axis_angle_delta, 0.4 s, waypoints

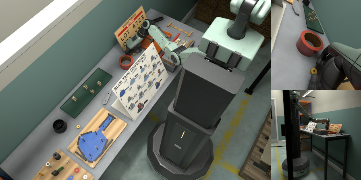R 205 620 862, 0 0 -100, -82 57 0, 18, tips 22 30 129, 23 82 130, 8 53 90, -13 48 80. Base. Camera -706 -65 2296, 40 30 -87, 57 -82 -2

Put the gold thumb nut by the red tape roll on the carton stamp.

position: 0.0 0.0 -1.6; rotation: 0.56 -0.59 -0.59 0.1; thumb: 0.0 0.0 0.0; index: 0.0 0.0 0.0; middle: 0.0 0.0 0.0; ring: 0.0 0.0 0.0
